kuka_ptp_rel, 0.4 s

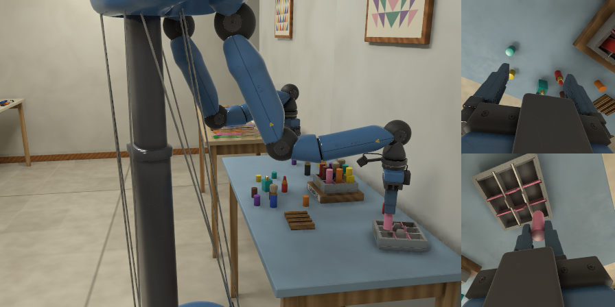R joints 34 16 88 0 -103 9, 453 -468 124, 0 0 -100, -68 -73 0, 23. L joints -10 15 95 0 -110 10, 513 139 162, 0 0 -100, 0 -100 0, 94. Torso joints 786. Base. Camera -488 -1293 625, 44 86 -27, 89 -46 -1

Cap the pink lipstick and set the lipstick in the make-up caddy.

R: PTP_REL {A1 0.21, A2 0.18, A3 -0.45, A4 0.03, A5 0.27, A6 -0.20}
R: GRIP(14.3)
L: PTP_REL {A1 -0.05, A2 -0.03, A3 0.08, A4 -0.02, A5 -0.04, A6 0.04}
